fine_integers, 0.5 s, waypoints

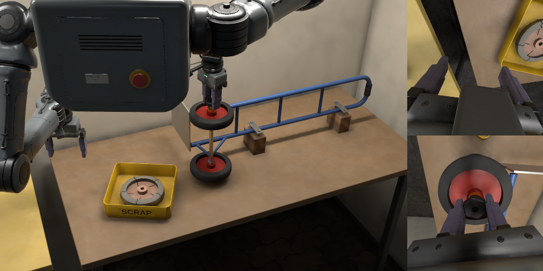R 369 -217 310, 0 0 -100, 79 61 0, 38. L 217 236 216, 0 0 -100, 0 -100 0, 94. Base. Camera -1124 -209 1242, 81 1 -58, 1 -100 0
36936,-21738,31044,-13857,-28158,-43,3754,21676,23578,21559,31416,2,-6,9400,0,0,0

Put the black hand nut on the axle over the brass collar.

36983,-21649,30944,-20889,-23430,-29,2753,21707,23583,21565,31416,-6,-4,9400,12,5,3
